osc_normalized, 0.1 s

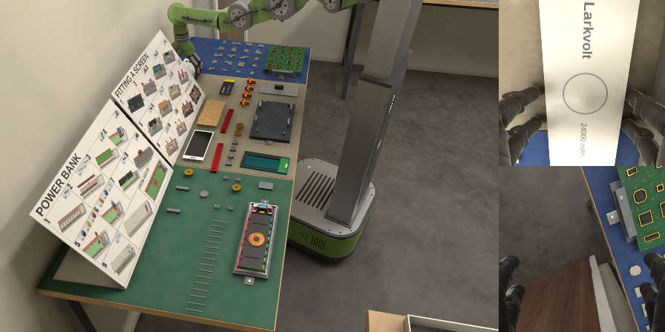R 446 -335 138, 0 0 -100, 0 100 0, 126, tips 18 -74 147, 18 74 147, -18 74 147, -18 -74 147. L 652 187 16, 0 0 -100, 95 32 0, 89, tips 18 52 147, 18 -52 147, -18 -53 147, -18 53 147. Base. Camera -332 1334 899, 36 -62 -69, -86 -51 1

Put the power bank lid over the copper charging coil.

[0.000, 0.000, 0.000, 0.000, 0.000, 0.000, -1.00, 0.000, 0.000, 0.000, 0.000, 0.000, 0.000, 0.000, 0.000, 0.000, 0.000, 0.000, 0.000, 0.000, 0.000, 0.000, 0.000, 0.000, 0.000, -0.30, 0.000, -0.025, 0.000, 0.000, 0.014, 0.000, 0.000, 0.013, 0.000, 0.000, -0.014, 0.000, 0.000, 0.000, 0.000]
